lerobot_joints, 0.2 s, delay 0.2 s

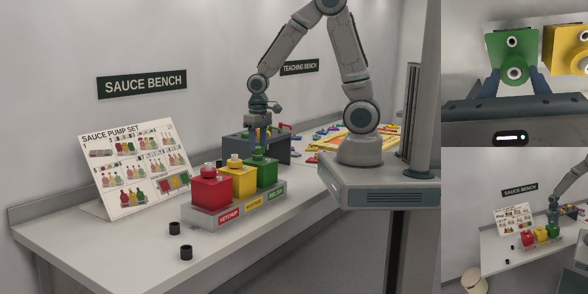R joints 20 12 5 133 -1 35 27, 395 -88 191, 0 1 -100, 65 76 0, 50. Torso joints 568. Base. Camera 508 1374 564, 1 -97 -25, -100 -1 -1
{"j1.pos": 19.7, "j2.pos": 12.2, "j3.pos": 5.2, "j4.pos": 133.3, "j5.pos": -1.4, "j6.pos": 34.6, "j7.pos": 26.9, "grip.pos": 46, "t1.pos": 567.8, "forward.pos": 0.0, "left.pos": 0.0, "turn_left.pos": 0.0}

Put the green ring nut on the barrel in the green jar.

{"j1.pos": 19.5, "j2.pos": 13.9, "j3.pos": 5.0, "j4.pos": 133.8, "j5.pos": -1.7, "j6.pos": 32.5, "j7.pos": 27.2, "grip.pos": 40, "t1.pos": 567.9, "forward.pos": 0.0, "left.pos": 0.0, "turn_left.pos": 0.0}
